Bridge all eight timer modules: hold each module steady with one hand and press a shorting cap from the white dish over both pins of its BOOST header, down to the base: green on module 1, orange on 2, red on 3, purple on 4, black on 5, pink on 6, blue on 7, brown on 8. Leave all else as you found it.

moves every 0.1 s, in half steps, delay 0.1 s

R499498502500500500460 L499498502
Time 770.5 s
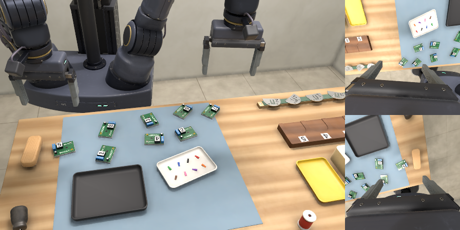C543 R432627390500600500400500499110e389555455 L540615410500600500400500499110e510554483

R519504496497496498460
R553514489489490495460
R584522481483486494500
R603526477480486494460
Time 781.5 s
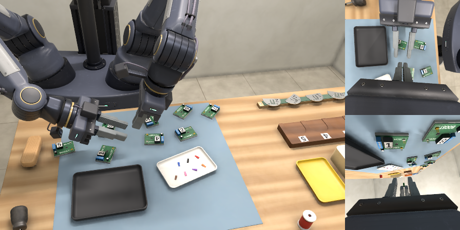C543 R472645386586551506497493600043e375572428 L481640387461592504498495600003e514561459

R421528494495522559500 L439536506494524506500
R442546494495522556500 L436550506494522506500
R467552495496518543500 L449548505496516507500
R489546495495512526500 L469536504497510505500
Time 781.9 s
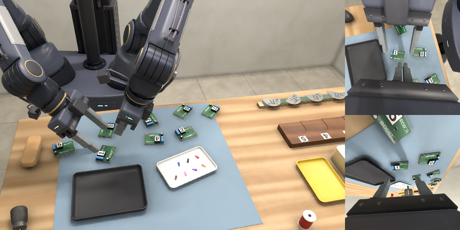C543 R460653385562578494513497599069e383563439 L469648388459591507514499599003e514563454

R501530498497504512500 L488518504
L495506504498502499500
hold
R499500502 L499498502500500500500
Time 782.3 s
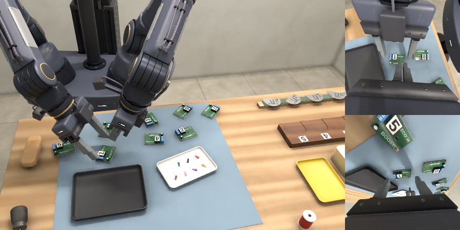C543 R460658384555583491516500599069e390563440 L467652388458590507517500599003e514565451

hold
hold
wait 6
R498506503500502500500
R498514503 L496500502
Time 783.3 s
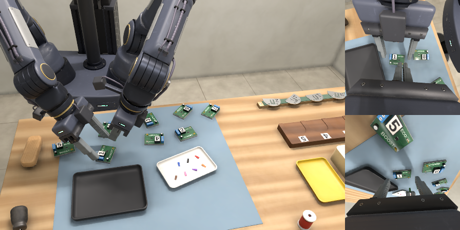C543 R460659384555583490517500599069e390563440 L467652388458590507517500599003e514565451

R498520503 L491514503
R498524503500500500474 L485526505
R499518502 L488524504
R499508502 L492514505
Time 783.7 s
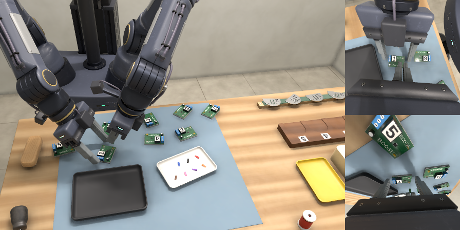C543 R460663385555583490517500599069e390565438 L465656388458590507517500599003e514566449

R499502502 L495506504
hold
hold
hold
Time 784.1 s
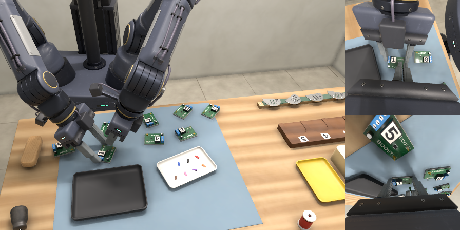C543 R460664385555583490517500599054e390565438 L464657389458590507517500599003e514566448

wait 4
L500500500500502500500
L500504500
L499506502
L499508502
L499508502
